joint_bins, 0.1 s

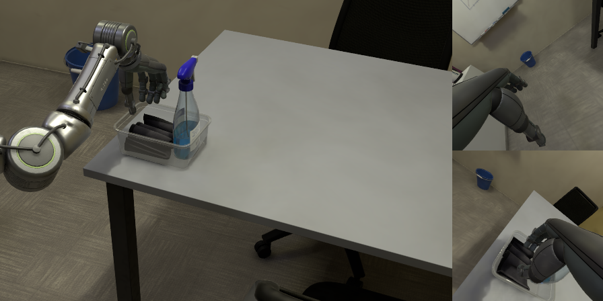R joints 32 62 79 58 -78 3, 692 -642 887, 0 0 -100, 100 -6 0, 44, tips 18 25 148, 25 87 149, 5 87 149, -15 88 145, -33 90 130. L joints 43 19 103 16 -107 15, 729 265 874, 0 0 -100, -100 0 0, 114, tips 18 13 147, 25 -124 148, 5 -124 149, -15 -125 145, -33 -123 122. Torso joints 601. Camera -574 -1288 1694, 79 26 -56, 33 -94 2

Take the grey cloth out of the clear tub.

126 126 126 126 131 126 99 128 128 128 128 128 128 128 128 128 128 128 128 128 128 128 128 128 128 128 128 128 255 128 128 128 128 128 128 128 128 128 128 128 128 128 128 128 128
